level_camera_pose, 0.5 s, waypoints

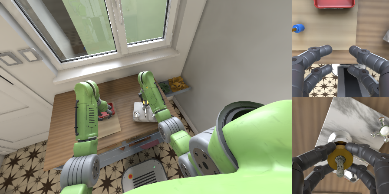R 1 682 449, 0 100 0, 43 0 -91, 13, tips 20 -14 145, 18 16 145, -18 16 145, -18 -16 145. L -260 613 303, 0 100 0, 95 0 32, 26, tips 18 21 147, 18 -21 147, -18 -21 147, -18 21 147. Base. Camera 804, 0 81 59, 100 0 0
R500671362500600500543500409013t500500500i500500500m500500500r500500500 L435653326500600500595500532026t500500500i500500500m500500500r500500500 B500500500

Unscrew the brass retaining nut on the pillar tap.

R500670362500600500600500499000t498530482i502456469m502457470r502544469
